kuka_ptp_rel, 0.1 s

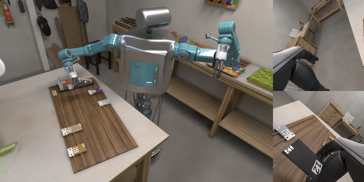R joints -37 48 56 119 93 -81 -47, 281 -461 150, 1 0 -100, 74 67 1, 52, tips 15 13 124, 21 80 125, 5 80 125. L joints -8 87 72 123 100 -108 32, 314 411 450, 0 0 -100, -100 0 0, 96, tips 15 12 123, 21 -106 124, 4 -106 125. Torso joints 321. Base. Camera 1277 176 937, -79 -15 -59, -23 97 5

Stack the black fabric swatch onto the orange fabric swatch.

R: PTP_REL {A1 -0.77, A2 -0.60, A3 3.17, A4 -3.03, A5 1.43, A6 -2.70, A7 -3.55}
R: GRIP(37.2)
